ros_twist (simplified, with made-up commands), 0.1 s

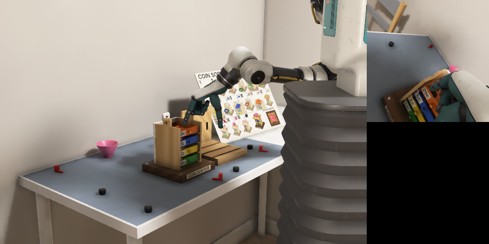R 339 -322 177, 6 0 -100, 99 -11 6, 66, tips 15 -8 124, 15 103 125, 6 44 74, -10 41 66, -21 39 59. Base. Camera 380 1018 516, 1 -97 -24, -100 -1 -1

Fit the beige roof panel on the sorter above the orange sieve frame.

twist: {linear: {x: -0.006, y: -0.048, z: 0.032}, angular: {x: -0.40, y: -0.11, z: -0.07}}
gripper: {position: 0.050}
thumb: {thumb_x: 0.000, thumb_y: -0.025, thumb_z: -0.001}
index: {index_x: 0.000, index_y: -0.024, index_z: -0.001}
middle: {middle_x: 0.000, middle_y: 0.000, middle_z: 0.000}
ring: {ring_x: 0.000, ring_y: 0.000, ring_z: 0.000}
little: {little_x: 0.000, little_y: 0.000, little_z: 0.000}
cmd_vel: {linear: {x: 0.000, y: 0.000}, angular: {z: 0.00}}
